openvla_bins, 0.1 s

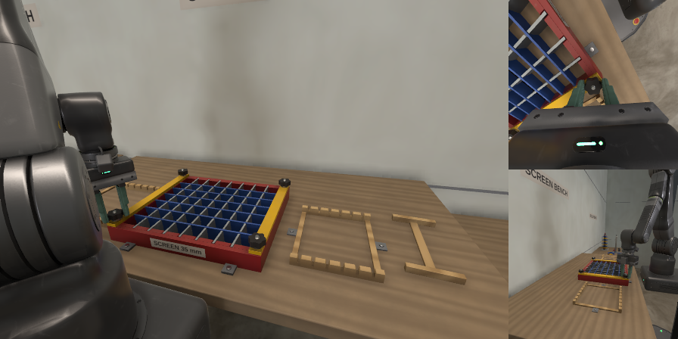R -315 99 547, 3 93 36, -74 26 -62, 32. Base. Camera 345, -2 -93 -36

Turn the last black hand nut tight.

128 128 128 128 128 128 109 128 128 128
